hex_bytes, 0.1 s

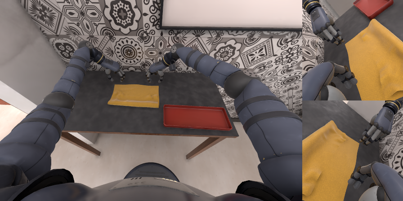R 23 482 517, 0 100 0, -99 0 14, 43, tips 15 18 124, 24 76 125, 7 76 125, -10 41 65, -21 39 60. L -219 482 527, 0 100 0, -100 0 -3, 43, tips 15 -18 124, 24 -76 125, 6 -75 125, -10 -40 66, -22 -39 60. Base. Head 3 53. Camera 544, 0 80 60, 100 0 0

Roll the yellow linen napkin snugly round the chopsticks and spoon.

7FF8058298008008008D48008008008008008008008008008008008008008008007FD8018358008008008ED800800800800800800800800800800800800800800800800800800800800
